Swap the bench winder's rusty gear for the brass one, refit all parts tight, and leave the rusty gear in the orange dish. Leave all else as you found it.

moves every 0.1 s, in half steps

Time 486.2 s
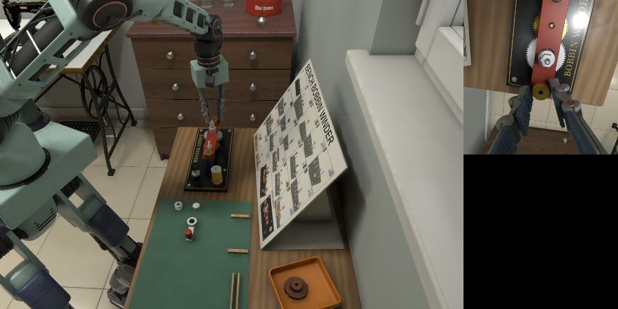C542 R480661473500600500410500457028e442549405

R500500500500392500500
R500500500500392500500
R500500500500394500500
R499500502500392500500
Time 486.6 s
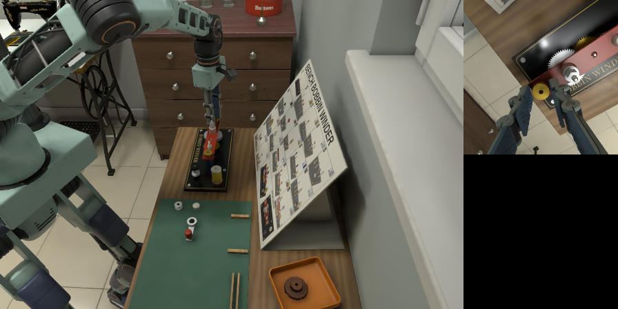C542 R480661473501600500470500405028e445554400

R500500500500390500500e519530476
R500502500500392500500
R500500500500400500500
R500500500500438500500
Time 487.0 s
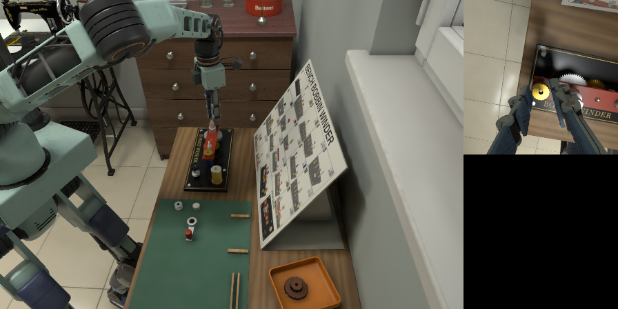C542 R480661473501600501544500410028e449560396

R500500500500478500500
hold
hold
R500500500500508500489
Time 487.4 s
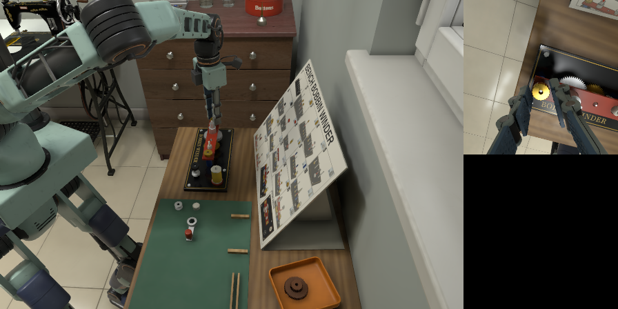C542 R480661473501600501546500411028e449560396

R500500500500522500500
R500500500500558500500e495490506
R500500500500592500500
R500500500500606500500
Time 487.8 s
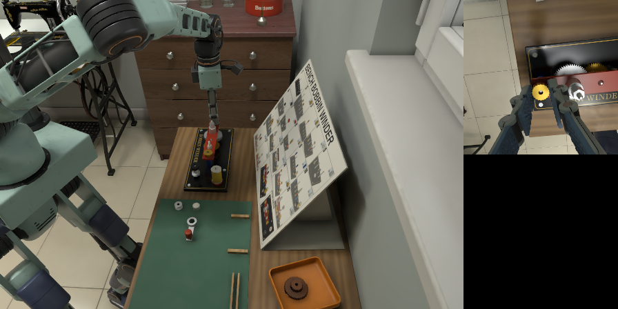C542 R480661473501600500498500400023e448558397

R500500500500610500500
R500500500500610500490
R499500502500610500500
R499500502500610500500e485480521
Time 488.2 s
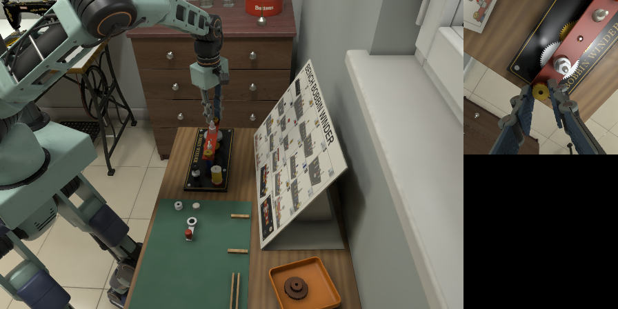C542 R480661472500600500424500435023e444551403

R499500502500610500500
R499500502500608500500
R499500502500608500500
R499500502500610500500
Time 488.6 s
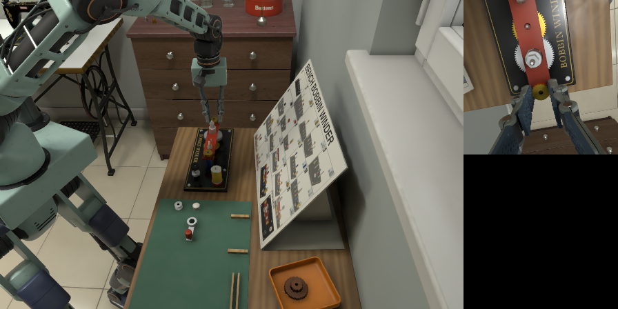C542 R480661472500600500401500512023e440547408

R499500502500612500500
R499500502500610500500
R500500500500610500500
R500500500500610500500
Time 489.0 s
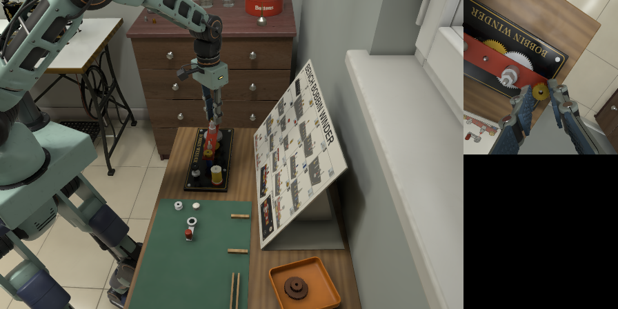C542 R480661472500600500434500575023e435543415

R500502500500610500500e485492524
R500502500500610500500
R500502500500608500500
R500502500500610500500
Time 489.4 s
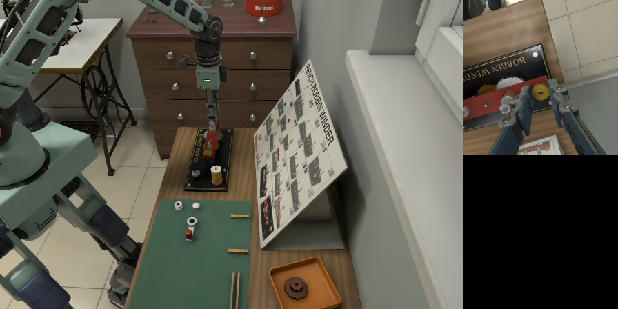C542 R480661473500600500521500598023e431541420

R500502500500610500500
R500502500500610500500
R500502500500610500500
R500502500500610500500
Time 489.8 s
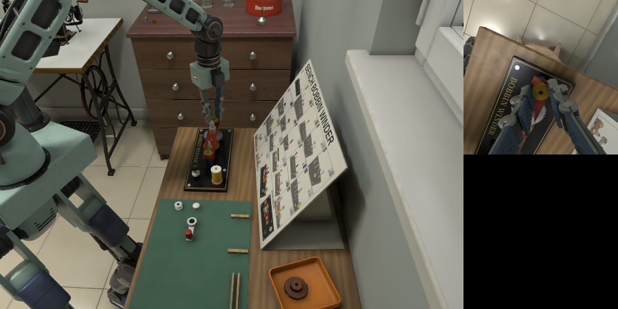C542 R480661473499600501587500550023e427539426

R500502500500606500500
R500502500498594499500
R500502500498574499510
R498502499500542500505
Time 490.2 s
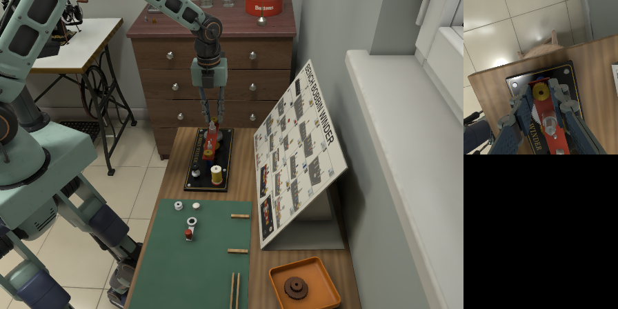C542 R480662473500600500599500489030e423539432

R501500498500514500500
hold
hold
hold
